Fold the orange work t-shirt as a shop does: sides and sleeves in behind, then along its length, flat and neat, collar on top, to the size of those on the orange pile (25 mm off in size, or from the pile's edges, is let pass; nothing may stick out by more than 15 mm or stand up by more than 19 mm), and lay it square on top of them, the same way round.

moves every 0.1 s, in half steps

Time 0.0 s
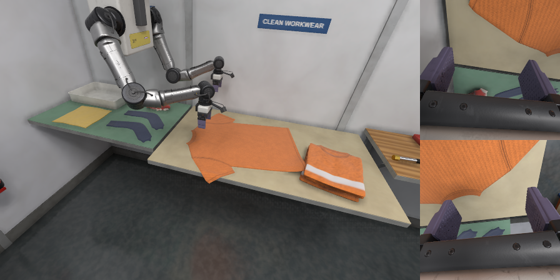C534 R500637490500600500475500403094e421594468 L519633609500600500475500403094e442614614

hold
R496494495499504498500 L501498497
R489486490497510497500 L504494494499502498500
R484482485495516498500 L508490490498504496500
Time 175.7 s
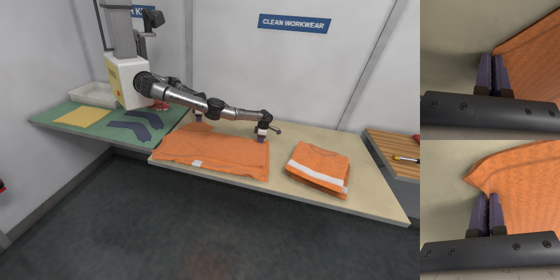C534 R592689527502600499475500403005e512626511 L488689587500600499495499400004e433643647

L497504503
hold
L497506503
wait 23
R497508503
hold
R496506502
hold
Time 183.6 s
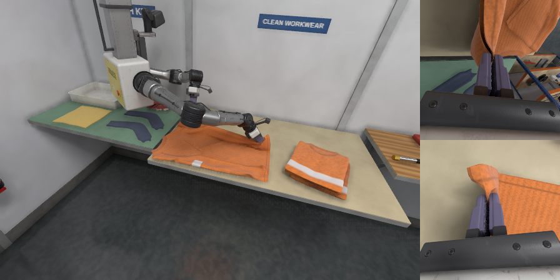C534 R585668501567574508511500401004e486609459 L479642552493593464483463409004e441624635

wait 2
L501500502
B500499500
R502500504 L502500504 B499499500
R502500504 L502500504 B498499500
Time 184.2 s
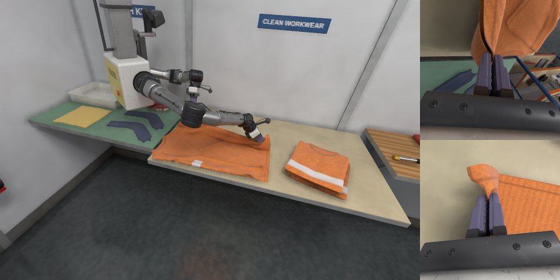C534 R585668501567574508511500401004e487609459 L480642552493593464483463409004e441624635

R500502504 L500500504 B498498500
R501500506 L501500506 B497498500
R504498509 L504500509 B496498500
R502500510 L502500510 B496497500
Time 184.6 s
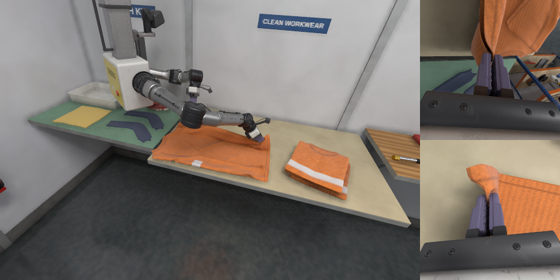C534 R585668501567574508511500401004e487609458 L479642553493593464483463409004e441624635

R504500509 L502500510 B496496500
R505498511 L505500511 B495496500
R506500513 L506500513 B494496500
R503502516 L503500516 B493495500
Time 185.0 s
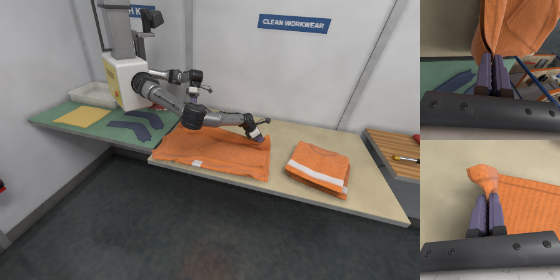C534 R585668501567574508511500401004e487610457 L479642552493593464483463409004e440625634

R504500518 L504500518 B493495500
R505498515 L506500517 B493495500
R506500517 L506500517 B493494500
R507500519 L505500520 B492493500
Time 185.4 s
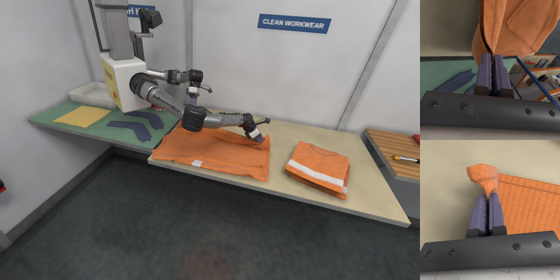C534 R585668501567574508511500401004e488611455 L479642552493593464483463409004e438625633

R507500521 L507500519 B491494500
R507500521 L506500522 B490494500
R505502524 L505500524 B490492500
R507500525 L508500523 B490492500
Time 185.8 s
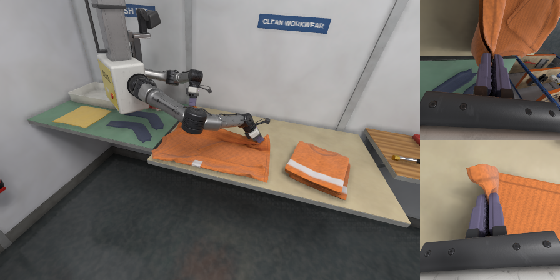C534 R584669501566574508511500401004e489613453 L479642553493593464483463409004e436625631

R510496522 L511498524 B490492500
R507500525 L508500527 B489492500
R508500527 L508500527 B488492500
R506500528 L505500526 B489491500
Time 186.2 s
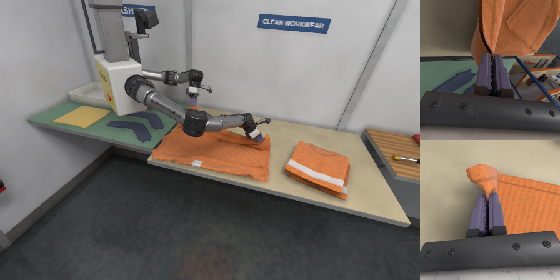C534 R585668501566574508511500401004e490615450 L479642552493593464483463409004e433625629

R508500527 L508500527 B489491500
R511498528 L512500530 B488491500
R508502532e514502520 L508500532 B487491500
R507502530 L507500530 B487491500
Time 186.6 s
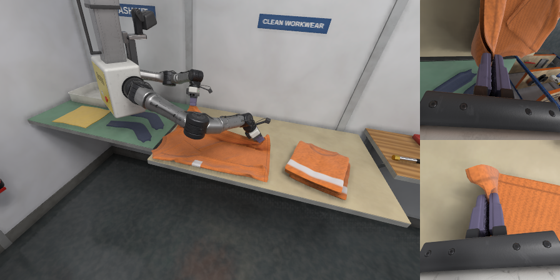C534 R585668501567574508511500401004e491616448 L479642552493593464483463409004e430625626

R509500529 L509500529 B487490500
R512498530 L512500530 B487490500
R510498531 L510500531 B487490501
R509502533 L508500532 B486490501
